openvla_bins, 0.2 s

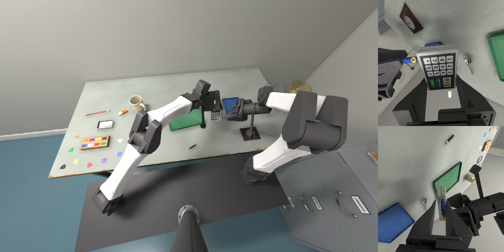R 214 -41 692, -70 2 71, -67 -37 -64, 24. L 164 -97 745, 70 -8 71, -71 1 71, 65. Camera 729, 0 -50 -87

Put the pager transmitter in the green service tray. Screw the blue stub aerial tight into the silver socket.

128 125 128 193 127 63 80 128 128 128 128 128 128 185
